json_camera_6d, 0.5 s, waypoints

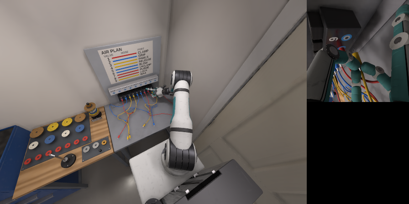R -6 -97 1125, -72 2 69, -5 100 -8, 7, tips 0 -8 129, 95 -31 143, 10 9 133, -10 8 133, -96 -31 143. Base. Camera 880, 0 -64 -77
{"arm": {"position": [-0.006, -0.097, 1.125], "rotation": [0.689, 0.093, 0.718, -0.047, 0.995, -0.084], "gripper": 0.007, "thumb": [0.000, -0.008, 0.129], "index": [0.095, -0.031, 0.143], "middle": [0.010, 0.009, 0.133], "ring": [-0.010, 0.008, 0.133], "little": [-0.096, -0.031, 0.143]}, "base": [0.000, 0.000, 0.000]}

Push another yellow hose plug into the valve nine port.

{"arm": {"position": [-0.012, -0.114, 1.133], "rotation": [0.658, 0.094, 0.747, -0.047, 0.995, -0.085], "gripper": 0.000, "thumb": [0.000, -0.007, 0.129], "index": [0.099, -0.033, 0.140], "middle": [0.004, 0.005, 0.129], "ring": [-0.004, 0.006, 0.129], "little": [-0.100, -0.032, 0.140]}, "base": [0.000, 0.000, 0.000]}
